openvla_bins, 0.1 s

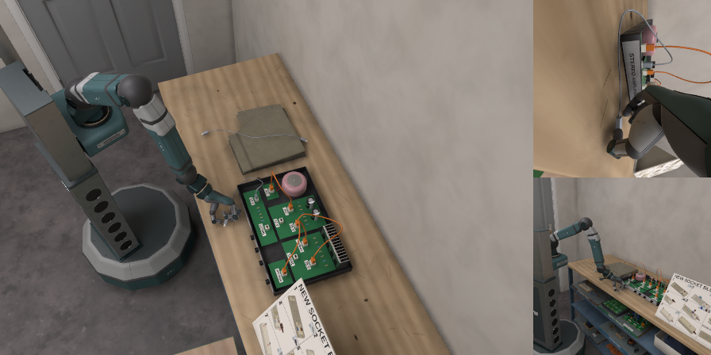R -146 168 1575, 11 96 24, 99 -14 10, 17, tips 17 25 106, 17 69 108, 7 43 74. Base. Camera 1410, 0 -55 -83

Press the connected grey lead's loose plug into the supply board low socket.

128 129 129 128 128 128 45 128 128 128 128 128 128 128 128 128 128 128 128
